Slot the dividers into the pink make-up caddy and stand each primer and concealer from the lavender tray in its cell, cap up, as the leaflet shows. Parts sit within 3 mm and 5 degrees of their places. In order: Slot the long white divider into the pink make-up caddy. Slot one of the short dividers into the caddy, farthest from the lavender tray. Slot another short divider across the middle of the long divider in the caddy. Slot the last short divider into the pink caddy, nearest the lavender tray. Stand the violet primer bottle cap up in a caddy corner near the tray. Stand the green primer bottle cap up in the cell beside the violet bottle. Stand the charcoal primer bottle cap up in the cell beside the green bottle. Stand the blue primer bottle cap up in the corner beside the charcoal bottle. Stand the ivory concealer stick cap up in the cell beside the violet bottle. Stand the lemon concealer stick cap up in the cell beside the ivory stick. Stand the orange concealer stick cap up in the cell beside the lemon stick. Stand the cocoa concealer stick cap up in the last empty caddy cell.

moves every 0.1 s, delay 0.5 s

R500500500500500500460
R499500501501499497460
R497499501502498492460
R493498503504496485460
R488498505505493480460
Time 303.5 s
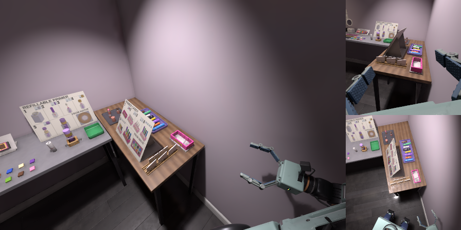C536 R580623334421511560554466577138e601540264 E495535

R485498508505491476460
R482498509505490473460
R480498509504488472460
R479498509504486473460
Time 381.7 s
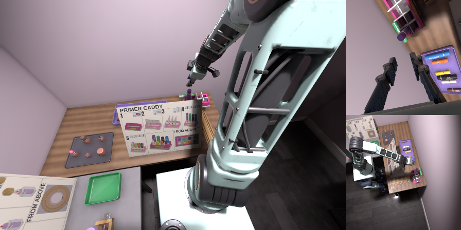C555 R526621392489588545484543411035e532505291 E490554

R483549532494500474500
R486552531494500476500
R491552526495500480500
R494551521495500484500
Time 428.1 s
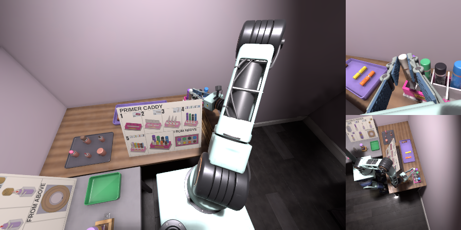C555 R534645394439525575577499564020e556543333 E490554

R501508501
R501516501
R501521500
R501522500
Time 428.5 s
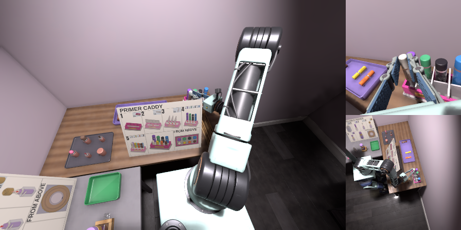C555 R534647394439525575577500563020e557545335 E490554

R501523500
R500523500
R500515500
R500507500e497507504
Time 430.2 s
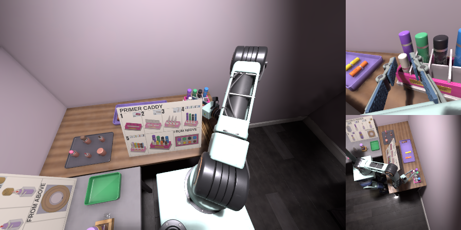C555 R535663394439525575577500563035e560560341 E490554

R509483489501500499500
R510470488502498494500
R507460492502496488500
R502453503504494481500
R498451516505492475500
R491455522505489472500
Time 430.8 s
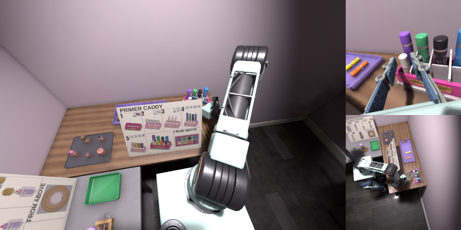C555 R535662393439525575577500563035e560559340 E490554

R484462523505488472500
R477470523505487473500
R471474524505486473500
R465479521504485474500
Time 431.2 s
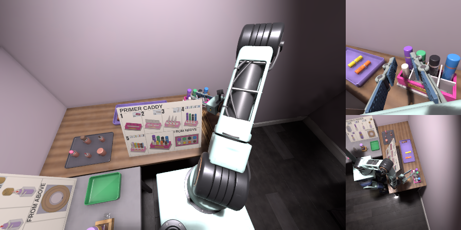C555 R538646391440533573573484566035e554540332 E490554

R461483519503483475500
R456487515503482476500e470492487
R453492511503482476500
R449496506502481477500
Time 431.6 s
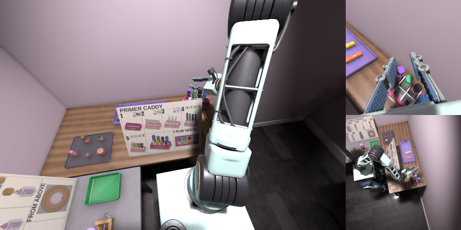C555 R532629401446552566546453575035e537520318 E490554

R449498501501479478500
R448503495500478479500
R450508491500478480500
R452512486499476480500
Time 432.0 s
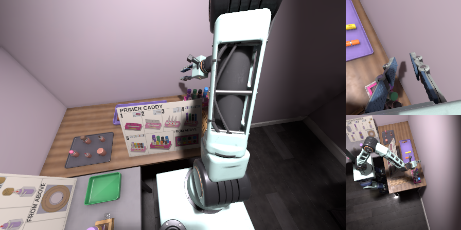C555 R516621409453569556505439579035e524514310 E490554

R456515482498476481500
R459519479497476483500
R461524476496475484500e467515500
R467529474495474485500
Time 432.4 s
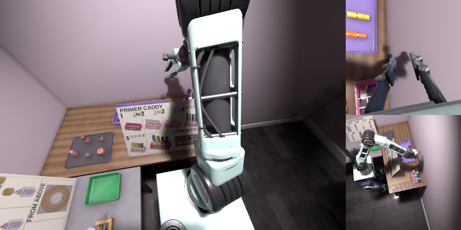C555 R494621410463582544460444572035e511515307 E490554

R470534473495474485500
R474540471494473487500
R479544471493474488500
R487545472493477490500
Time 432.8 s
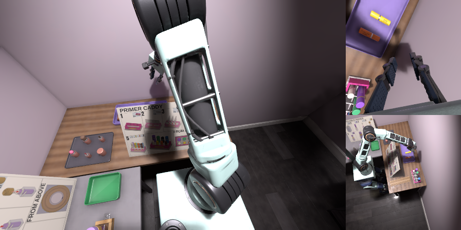C555 R474627403476592530422463551035e497519307 E490554

R491544475493481493500
R495540483494485495500
R497534491496489497500
R497525496498494498500
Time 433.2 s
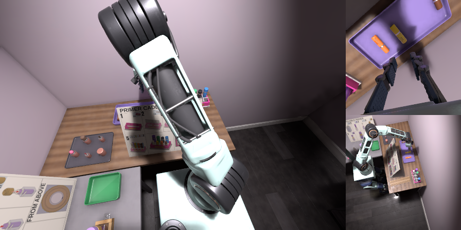C555 R460642391488598515403486518035e485527309 E490554

R499517499499497499500
R500510500
hold
hold
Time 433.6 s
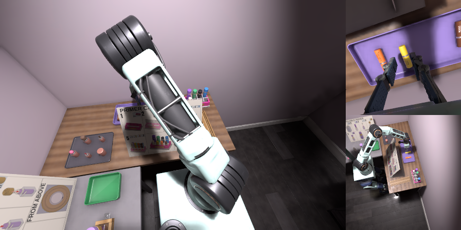C555 R456661381499600502401499488035e477537314 E490554

hold
R501508498
R501517497
R501521498
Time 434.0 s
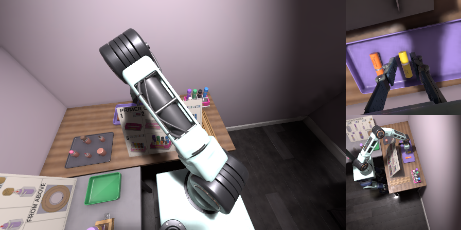C555 R455669381501600500402500482035e475543317 E490554

R500518500501500501500
R500511500
R500504500
hold
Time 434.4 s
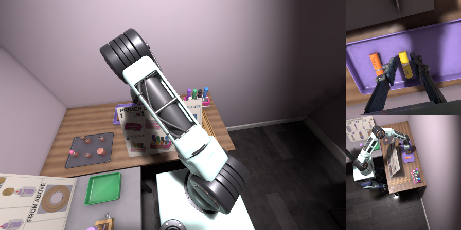C555 R455670380500600500402500482035e475543317 E490554

hold
R500500500500500500465
hold
hold
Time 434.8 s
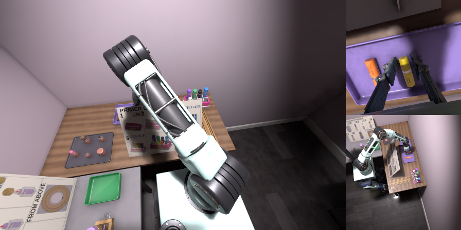C555 R456678380500600500402500482035e475547319 E490554

hold
hold
hold
hold
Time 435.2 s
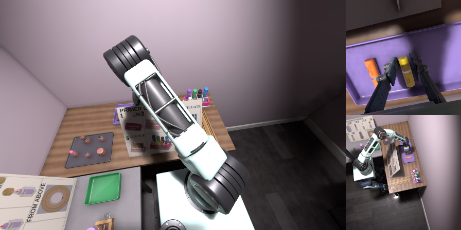C555 R456678380500600501402500482028e475547319 E490554

hold
R500489500
R500478500499501499500
R504466501498506498500e499487488
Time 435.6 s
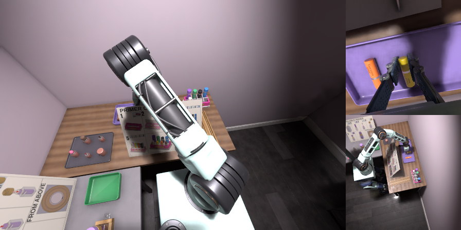C555 R456678380500600501402500482021e475547319 E490554

R509459504497512496500
R518459507496520494500
R528464509496526493500
R534470510497530493500
R537474511499531495500
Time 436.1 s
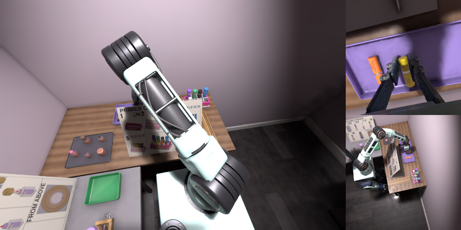C555 R456671380500600500401500484021e475544318 E490554

R538478511502530497500
R540480511503530498500
R539482510504530500500
R539484510505530501500
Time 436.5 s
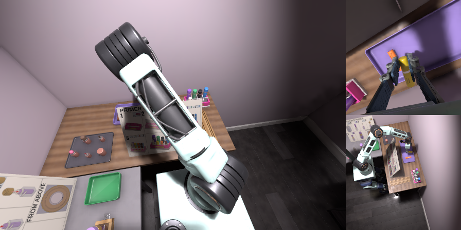C555 R465654383507600494402508516021e476539314 E490554

R539486510506529504500
R538487509507528506500e517485497
R538489509508527509500e521483496
R536490507508525512500e526482497
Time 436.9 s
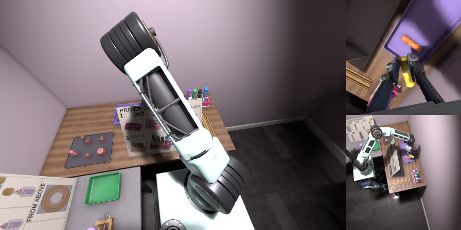C555 R482644387508599493420510559021e480536314 E490554

R535492507509524515500
R533494506509523517500
R531496505509520520500
R529497504510518522500
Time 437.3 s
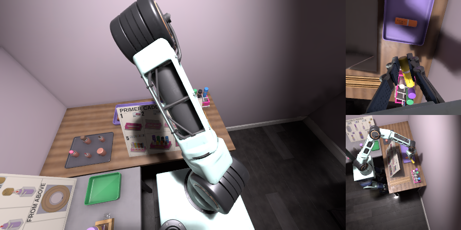C555 R499638391498600501453498588021e487529313 E490554

R527498503510516523500
R524499502509514524500e539502513
R523501503509513526500e537511520
R522503504509511527500
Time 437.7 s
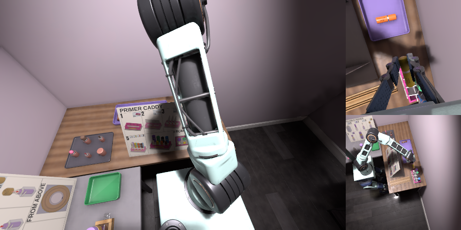C555 R514636393477596519491479597021e501521312 E490554

R521504503509510527500
R521505503509509528500
R520506504508507529500
R519508504506506529500
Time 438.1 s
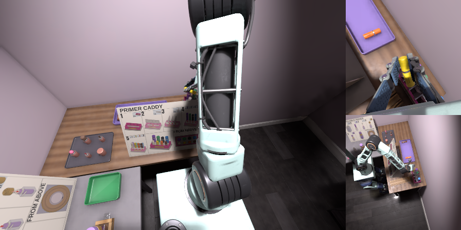C555 R525635395452578540524468592021e520518315 E490554

R518510503505505528500
R517511503504504527500
R513512503502503523500
R509514501501502518500
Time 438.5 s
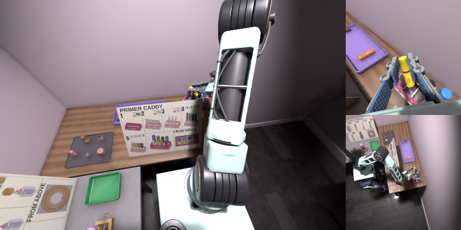C555 R534637396433547558550471582021e538529327 E490554

R505515500501501511500e514532507
R502514500500500506500
R499508500
hold
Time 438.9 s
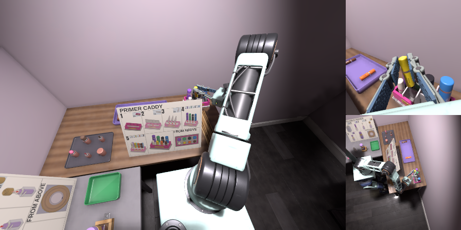C555 R542641398425513564563490577021e559550337 E490554

R500500500
hold
R500502500
R500509499500501499500
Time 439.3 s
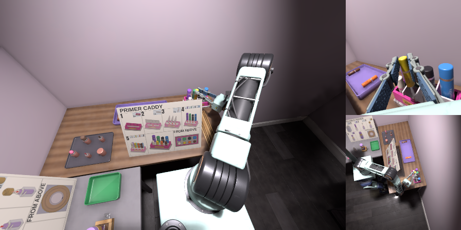C555 R544648398424501565565499576021e567565340 E490554

R500516499499501499500
R500522499
R500524500
R500526499
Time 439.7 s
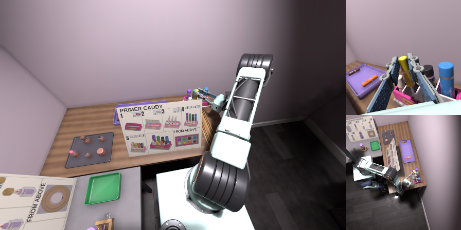C555 R544648398424501565565499576021e567566340 E490554

R501524499
R501517500
R500508501
hold
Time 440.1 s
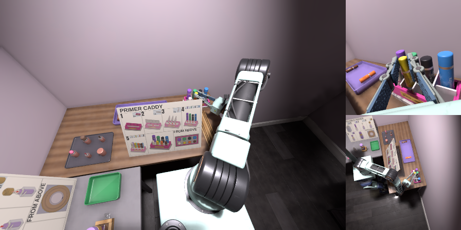C555 R543655398424502565565500576021e568570341 E490554

R500502500
hold
hold
R499502500500500499511
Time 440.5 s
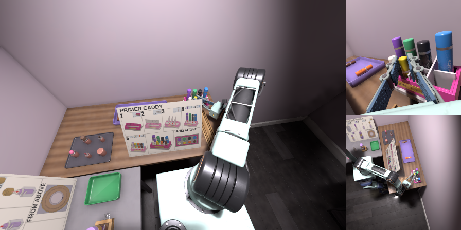C555 R544664398424502565565500576021e570580341 E490554

hold
hold
hold
hold
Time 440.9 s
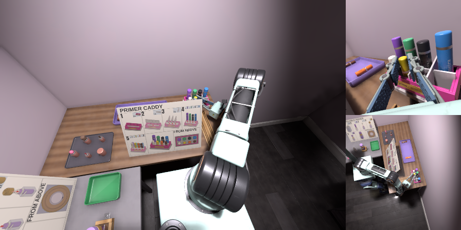C555 R544664398424502565565500576021e570580342 E490554

hold
R507493495
R512484490499500500500e513482490
R513471486496500499500
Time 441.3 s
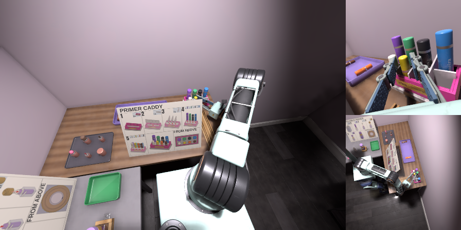C555 R544664398424502565565499576033e570580342 E490554

R508460486493499498500
R496452490488498496500
R485447493483498494500
R473448495479498493500e449420476
R466455496477499493500e442428469
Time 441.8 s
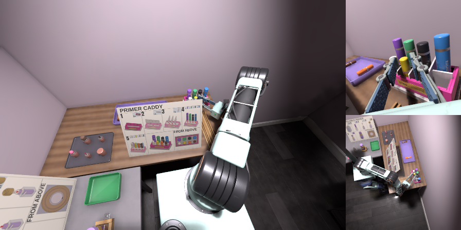C555 R546661395425503566566499575033e573576340 E490554

R462464499477501492500
R460472500477502491500
R459481501478502491500
R461490501480503492500
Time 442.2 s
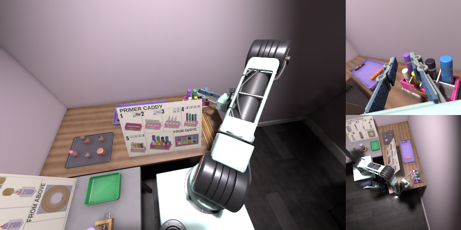C555 R545641391425519563565509575033e565548333 E490554

R463496503481504492500
R464500502482504492500
R465505503484505492500
R465510503484505491500
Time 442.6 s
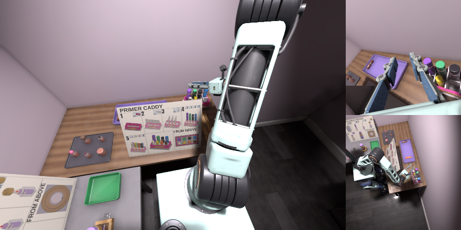C555 R529625390430548553569526568033e541520317 E490554

R465515503485505491500
R464520503485506491500
R463527503485507490500
R462534503485507490500
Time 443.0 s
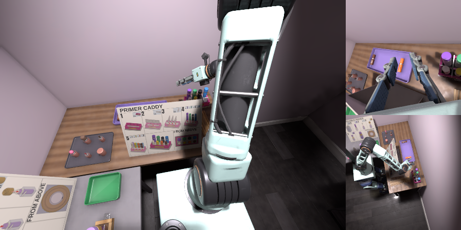C555 R513622391440570538576535555032e527513307 E490554

R463541503485507489500e451532522
R466546503486507489500e449539521
R470548502489507490500e458541520
R477548501491506492500e468540518
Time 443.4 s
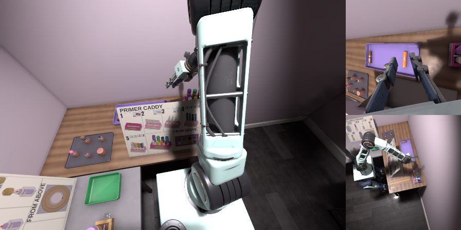C555 R498629392453585524585535540033e515515309 E490554

R485541501494504495500e478534515
R491534501496503496500
R495525500498502498500
R497518500499501499500
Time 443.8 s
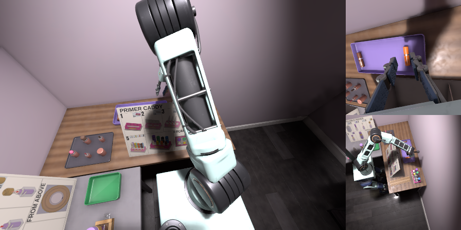C555 R482646394470595507593528523033e495528318 E490554

R500509500
R500503500
hold
hold
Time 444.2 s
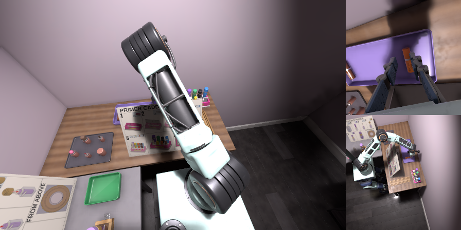C555 R475664394480598498597520514033e484544325 E490554

R501508501
R502517502501501500500
R501521502
R500518501
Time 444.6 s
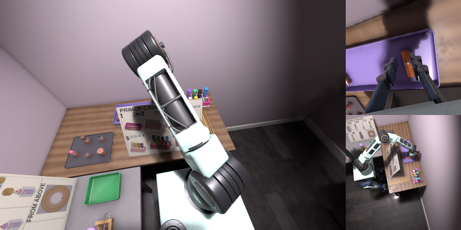C555 R474669395481598497597519513033e483548327 E490554

R500511500
R500503500
hold
hold
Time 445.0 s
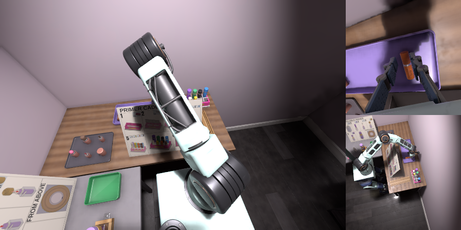C555 R474673395481598498597519513033e483550328 E490554

R499500500500500500468
hold
R500500500
hold
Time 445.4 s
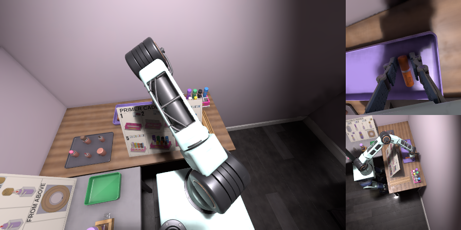C555 R474678395481598498597519513033e483553330 E490554

hold
hold
hold
hold
